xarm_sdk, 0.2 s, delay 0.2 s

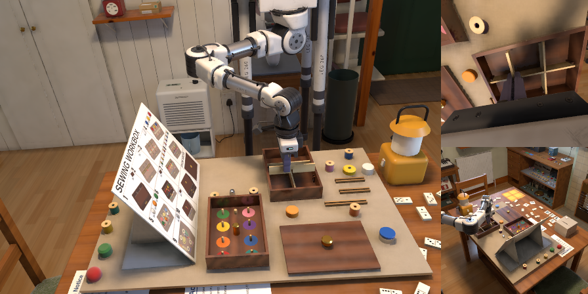R 679 -68 94, 0 0 -100, -100 -1 0, 3. Base. Camera 1575 -206 789, -83 -5 -56, 0 100 -9
arm.set_servo_cartesian([678.7, -67.8, 93.6, -179.9, 0.2, -89.4])
arm.set_gripper_position(21)
base.move(0.0, 0.0, 0.0)

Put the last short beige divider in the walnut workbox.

arm.set_servo_cartesian([678.7, -67.8, 88.0, -179.9, 0.2, -89.4])
arm.set_gripper_position(0)
